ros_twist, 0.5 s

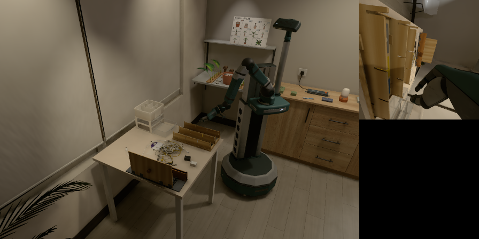R 100 -583 141, -47 -71 -52, 80 -60 9, 3, tips 15 34 125, 16 60 126, 6 44 74. Base. Camera 1734 -1137 1151, -84 19 -51, 22 97 0

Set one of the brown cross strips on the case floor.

twist: {linear: {x: 0.188, y: -0.143, z: 0.008}, angular: {x: 0.12, y: -0.12, z: 0.18}}
gripper: {position: 0.003}
thumb: {thumb_x: 0.000, thumb_y: 0.000, thumb_z: 0.000}
index: {index_x: 0.000, index_y: 0.000, index_z: 0.000}
middle: {middle_x: 0.000, middle_y: 0.000, middle_z: 0.000}
cmd_vel: {linear: {x: 0.000, y: 0.000}, angular: {z: 0.000}}
